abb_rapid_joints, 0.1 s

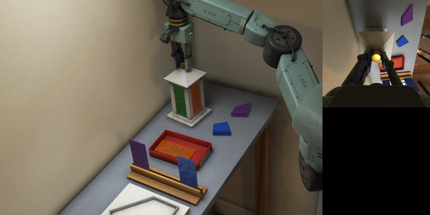R joints 41 114 -86 56 -72 106 -78, 835 -111 220, 0 0 -100, -99 -11 0, 24. Torso joints 591. Base. Camera -152 734 988, 65 -48 -59, -66 -74 -12
MoveAbsJ [40.5,113.6,-86.2,55.5,-72.1,106.1,-78.2], vmax, fine, tool0;
g_MoveTo 23.9;
Set_torso [591.1];
Set_base [0.0,0.0,0.0];

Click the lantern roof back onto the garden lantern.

MoveAbsJ [40.7,113.4,-86.2,56.0,-72.2,105.8,-78.0], vmax, fine, tool0;
g_MoveTo 0.0;
